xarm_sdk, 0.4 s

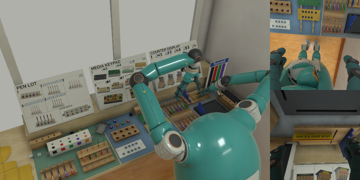R 529 -446 85, 58 3 -81, -5 100 0, 126, tips 0 -76 145, 12 75 147, -12 74 146. L 299 -57 392, 0 0 -100, 0 -100 0, 126, tips 0 75 145, 12 -74 147, -12 -74 147. Base. Camera -497 682 1259, 69 -36 -63, -46 -89 0
right.set_servo_cartesian([529.1, -446.5, 85.3, -180.0, 35.8, -177.4])
right.set_gripper_position(850)
right.move_thumb(0.0, -75.6, 145.4)
right.move_index(11.5, 74.8, 146.5)
right.move_middle(-11.5, 74.2, 146.3)
left.set_servo_cartesian([298.8, -57.2, 391.7, 180.0, -0.1, 0.1])
left.set_gripper_position(850)
left.move_thumb(0.0, 75.1, 145.4)
left.move_index(11.5, -74.0, 146.6)
left.move_middle(-11.5, -74.0, 146.6)
base.move(0.0, 0.0, 0.0)

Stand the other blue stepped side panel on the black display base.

right.set_servo_cartesian([551.1, -408.9, 89.2, -179.9, 24.4, -178.9])
right.set_gripper_position(759)
right.move_thumb(0.0, -63.4, 145.5)
right.move_index(11.5, 62.4, 146.7)
right.move_middle(-11.5, 61.8, 146.5)
base.move(0.0, 0.2, 0.0)
